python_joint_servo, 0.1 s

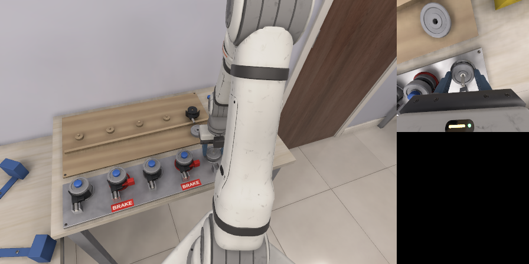R joints 48 24 134 -1 21 -7, 303 -275 917, -1 0 -100, -66 -75 0, 54. Torso joints 553. Base. Camera 50 155 1594, 39 -52 -76, -74 -66 6
arm.servo_j([0.846, 0.424, 2.347, -0.014, 0.375, -0.116])
arm.gripper.move(0.054)
torso.move(0.553)
base.move(0.000, 0.000, 0.000)

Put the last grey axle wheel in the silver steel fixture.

arm.servo_j([0.845, 0.442, 2.349, -0.016, 0.355, -0.114])
arm.gripper.move(0.044)
